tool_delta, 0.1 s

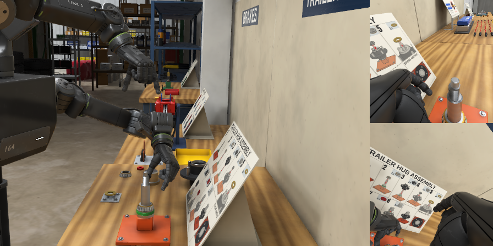R -112 139 1069, 0 100 0, 93 0 -37, 61, tips 13 -11 103, 13 89 104, 5 36 63, -9 34 56, -18 32 50. L -71 397 1059, -37 84 -40, -72 1 70, 37, tips 13 -5 104, 12 -73 105, 5 -36 62, -8 -33 55, -18 -33 50. Base. Camera 1368, 1 21 98, 100 -2 0

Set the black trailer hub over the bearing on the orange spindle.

R500500500500500500501t500500500i500500500m500500500r500500500l500500500 L494506496501499498510t500509500i500492500m500500499r500500500l501500499
